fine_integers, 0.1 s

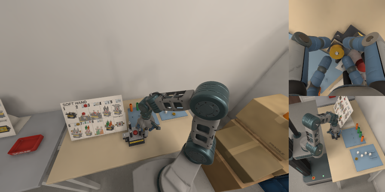R 370 78 109, 0 0 -100, 15 99 0, 39, tips 0 -29 157, 29 0 157, 0 29 157, -29 0 157. Base. Camera 23 149 748, 74 -13 -67, -17 -99 0
36990,7755,10880,2360,31306,27,3904,0,-2898,15706,2866,0,15718,0,2907,15735,-2927,0,15738,0,0,0

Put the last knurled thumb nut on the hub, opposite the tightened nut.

37011,7778,12967,2361,31298,39,5464,0,-3679,15704,3651,0,15716,0,3694,15734,-3714,0,15737,3,0,-3
